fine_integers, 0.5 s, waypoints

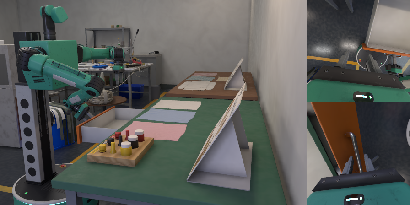R 301 32 715, 77 -1 -64, -64 1 -77, 34. L 380 316 941, 0 -1 -100, -1 -100 1, 59. Base. Camera 1205 -1611 1250, -28 94 -22, 96 28 -2
30077,3173,71467,-16853,17109,-7986,3387,38021,31571,94060,31358,-211,15,5941,0,0,0

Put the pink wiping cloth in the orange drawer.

29531,2941,72664,-18737,18996,-5777,3387,38025,31565,94067,31360,-212,13,5941,-13,18,1
